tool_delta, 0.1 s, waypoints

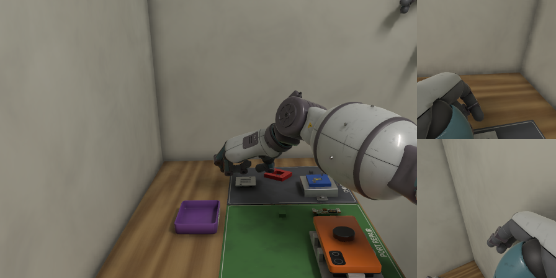R 543 -2 1003, -68 63 -37, -64 -26 72, 119, tips 21 -14 152, 30 130 154, 6 130 155. L 70 361 938, 3 80 59, 100 2 -7, 31, tips 23 -22 135, 24 -93 137, 9 -54 93. Camera 397, -2 28 96, 100 6 0

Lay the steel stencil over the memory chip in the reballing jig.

R500500500 L485500520500499500501t500500500i500499500m500500499
